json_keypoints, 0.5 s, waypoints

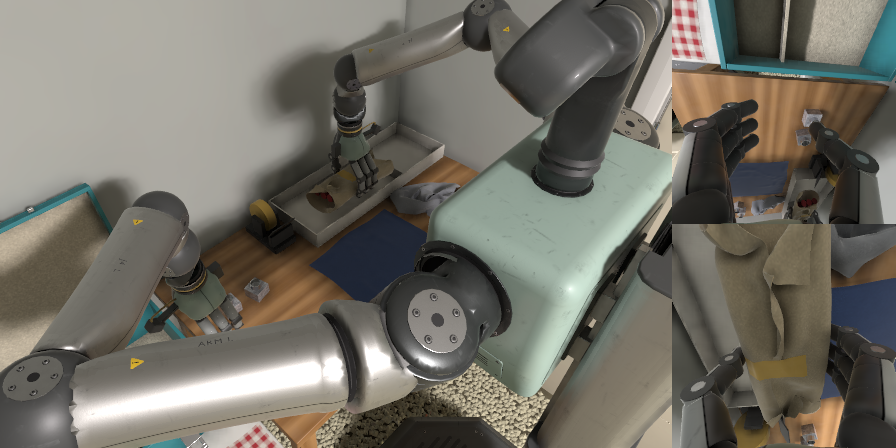R 609 -209 99, -1 0 -100, -100 0 1, 84, tips 0 -52 145, 23 50 146, 0 50 147, -23 51 147. L 463 306 150, 13 -14 -98, 99 4 13, 59, tips 0 39 145, 23 -38 147, 0 -38 147, -23 -37 147. Base. Camera -86 495 886, 53 -49 -69, -70 -72 -3
{"right": {"points": [610.4, -208.7, 218.6, 661.4, -209.1, 98.1, 557.0, -209.1, 99.1], "thumb": [0.0, -51.8, 145.0], "index": [23.0, 49.8, 146.5], "middle": [0.0, 50.3, 146.5], "ring": [-23.0, 50.6, 146.5]}, "left": {"points": [447.3, 321.9, 267.5, 502.4, 307.2, 154.7, 423.8, 303.9, 144.6], "thumb": [0.0, 38.8, 145.4], "index": [23.0, -37.7, 146.9], "middle": [0.0, -38.3, 146.7], "ring": [-23.0, -37.5, 146.8]}, "base": [0.0, 0.0, 0.000]}

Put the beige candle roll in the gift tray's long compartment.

{"right": {"points": [610.0, -208.7, 219.4, 654.1, -209.2, 99.1, 564.4, -209.2, 99.7], "thumb": [0.0, -20.2, 141.0], "index": [23.0, 33.8, 145.8], "middle": [0.0, 33.4, 146.7], "ring": [-23.0, 32.9, 145.6]}, "left": {"points": [447.3, 322.0, 267.5, 502.7, 307.2, 154.8, 423.6, 303.9, 144.6], "thumb": [0.0, 39.2, 145.4], "middle": [0.0, -38.1, 146.9], "ring": [-23.0, -37.6, 146.9]}, "base": [7.6, 0.0, -0.001]}
